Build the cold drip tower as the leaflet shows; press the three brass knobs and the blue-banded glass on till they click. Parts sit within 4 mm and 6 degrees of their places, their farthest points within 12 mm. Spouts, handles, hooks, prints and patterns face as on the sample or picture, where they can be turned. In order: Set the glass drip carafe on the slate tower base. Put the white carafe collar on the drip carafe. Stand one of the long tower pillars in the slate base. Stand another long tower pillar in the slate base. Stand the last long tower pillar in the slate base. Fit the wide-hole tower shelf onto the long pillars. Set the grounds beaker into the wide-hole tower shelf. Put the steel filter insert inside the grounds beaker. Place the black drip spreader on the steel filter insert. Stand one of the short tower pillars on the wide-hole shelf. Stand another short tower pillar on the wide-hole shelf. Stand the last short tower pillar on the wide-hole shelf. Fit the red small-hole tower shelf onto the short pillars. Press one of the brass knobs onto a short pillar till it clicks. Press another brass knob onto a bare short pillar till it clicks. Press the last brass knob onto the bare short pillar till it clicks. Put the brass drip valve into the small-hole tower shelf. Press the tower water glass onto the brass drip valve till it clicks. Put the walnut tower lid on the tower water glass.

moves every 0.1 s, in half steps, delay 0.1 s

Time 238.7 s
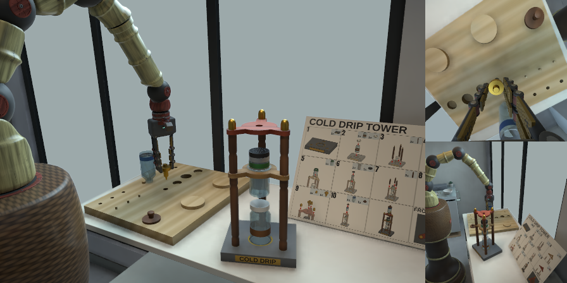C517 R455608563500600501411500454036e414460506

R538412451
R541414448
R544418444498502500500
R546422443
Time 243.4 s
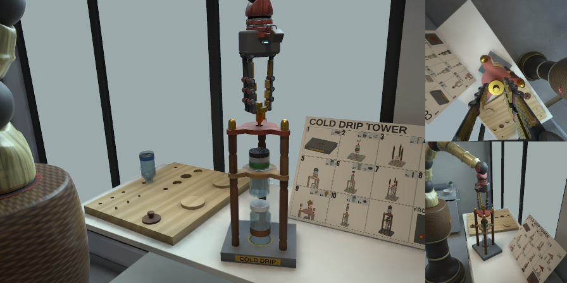C517 R528544474499600500407499462036e430440456

R496526499
R498532500
R498526500
R498514500
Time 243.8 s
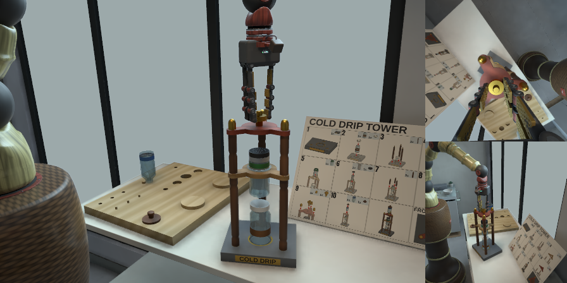C517 R528551474499600500407499462036e432442456

R496504499500500498500
hold
hold
R498496500500500500516
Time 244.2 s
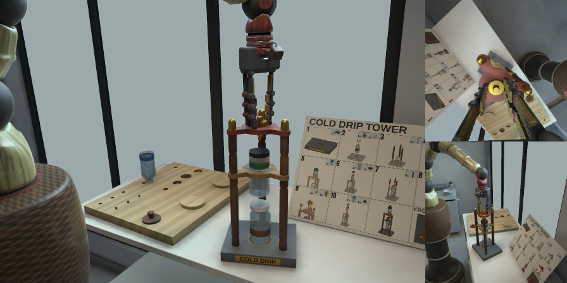C517 R528552474500600500407500462036e432442456

hold
hold
R496496501
hold
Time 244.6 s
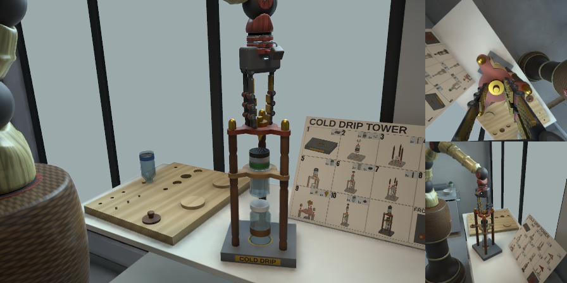C517 R528552474500600500407500462050e432442456

hold
hold
R496494499
R496486499
R496476501
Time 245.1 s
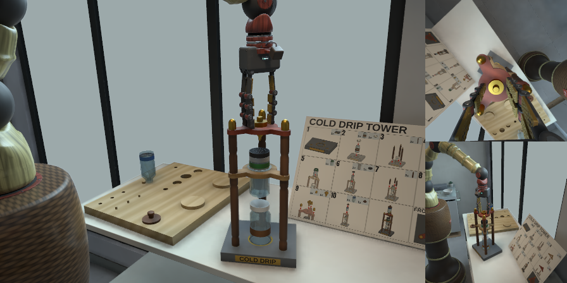C517 R528552474500600500407500462052e432442456

R493466504
R487462511
R476462523500500500528
R462470539
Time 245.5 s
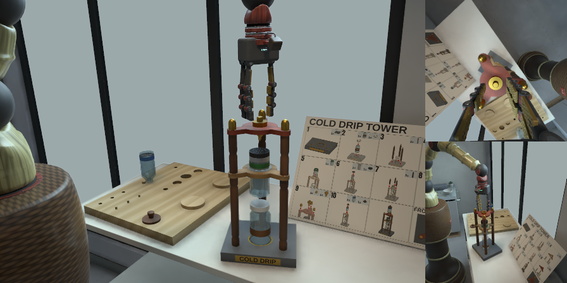C517 R526545475500600500407500462052e428439456

R451478552
R440490566
R433500575
R431508578
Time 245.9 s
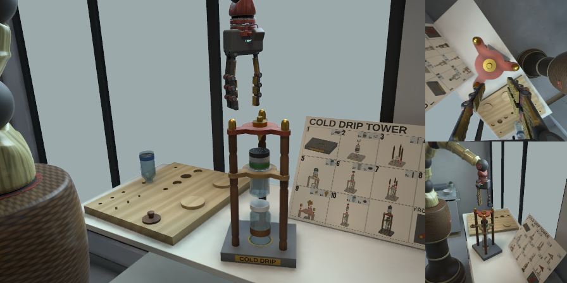C517 R516542488500600500407500462063e420436460

R429512578
R429516578
R429520578
R431522578
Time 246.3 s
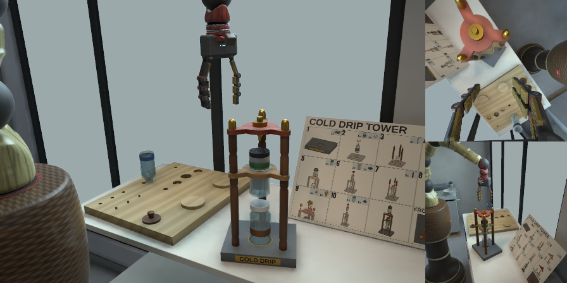C517 R501546506500600499407500462080e412434466

R431526578
R431528576
R433530575
R433532575
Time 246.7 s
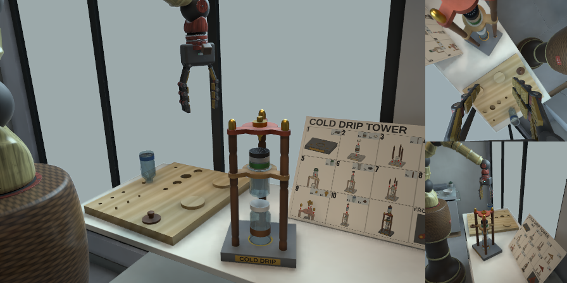C517 R486553523500600499407500462080e408434472

R434536573
R434538573
R436538573
R436540572
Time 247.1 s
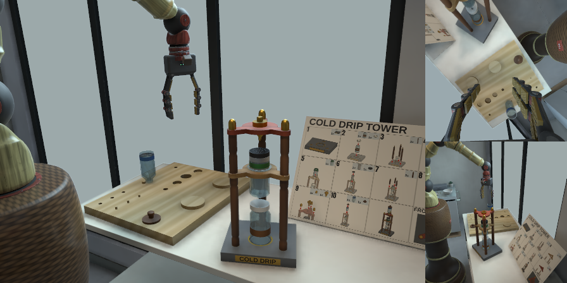C517 R472561540500600499407500462080e406437480

R437542570
R439544570
R441546570
R441548569
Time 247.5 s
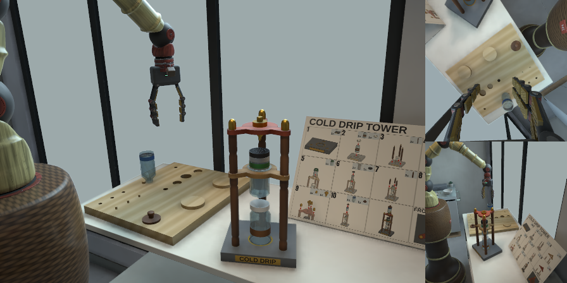C517 R458571557500600499407500462080e405442491

R442550567
R442552567
R444554565
R444558563
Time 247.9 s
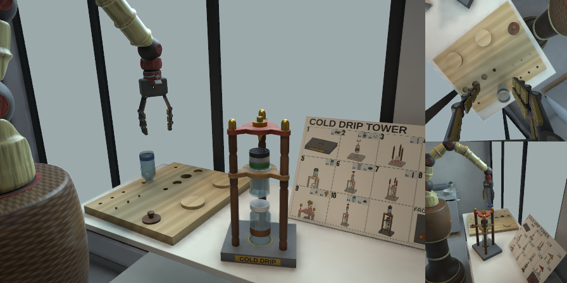C517 R445583572500600499407500462080e403449503

R450558558
R458554548
R469548536
R480536524504498501500
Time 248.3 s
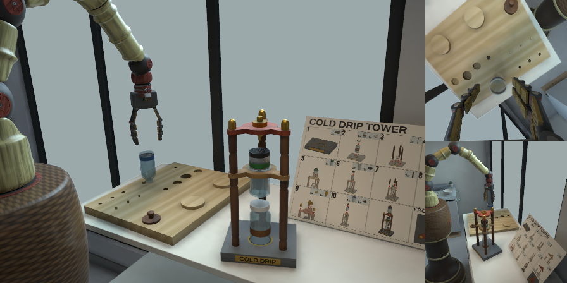C517 R434596585500600499407500462080e401458514

R489524512
R495512503
R499504498
R500500498
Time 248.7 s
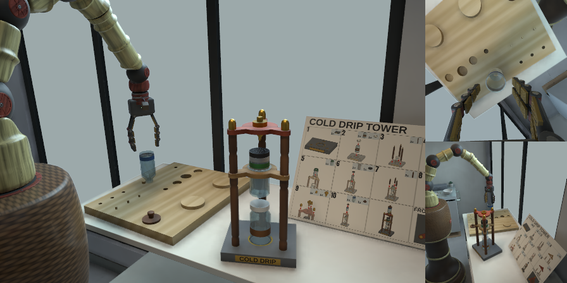C517 R432601588500600500408500461080e401460516

hold
hold
hold
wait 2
R501496494
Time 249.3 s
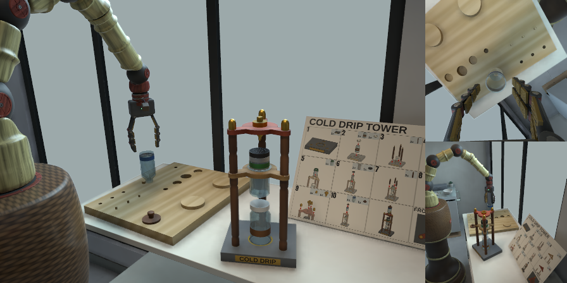C517 R432602588500600501408500461080e401460516

R502496492
R501496494
R501496496
hold
hold
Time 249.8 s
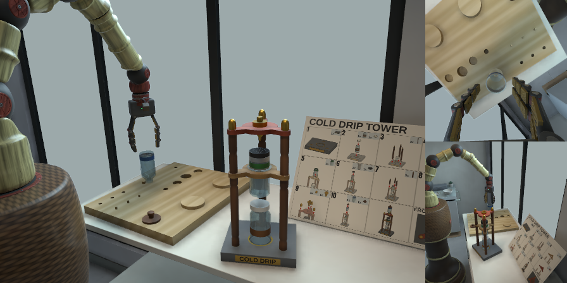C517 R433601587500600501408500461080e402460516

R500502498
R500510498
R499522498
R499532498
R499542498500500500500
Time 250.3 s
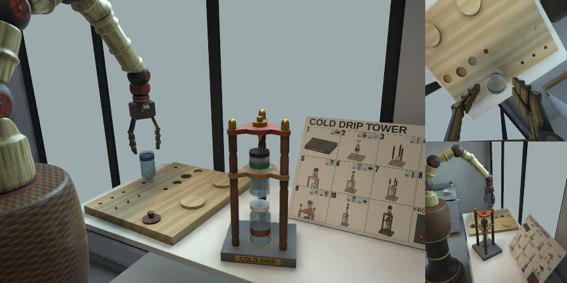C517 R433606588500600500408500461080e402463518

R501548496
R501542496
R501532496500500500469
R499520498
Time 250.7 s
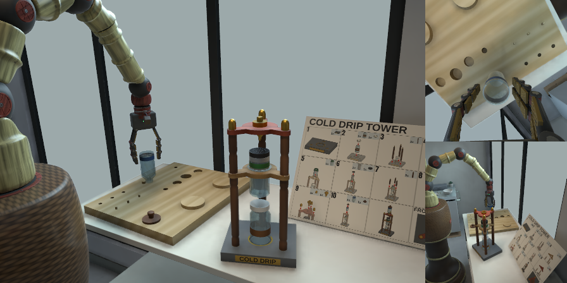C517 R433616588500600500408500461080e404469522

R499512498
hold
hold
R501496496500500500476
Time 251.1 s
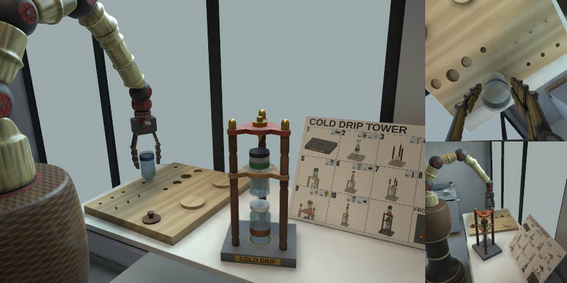C517 R433619588500600500408500461064e404471523

hold
hold
hold
hold
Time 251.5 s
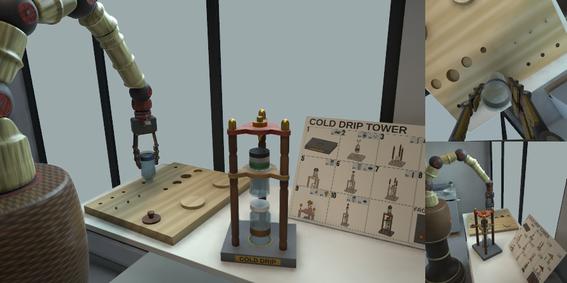C517 R433619588500600500408500461056e404471523

hold
R499494498
R501490496
R501478494
R504462491
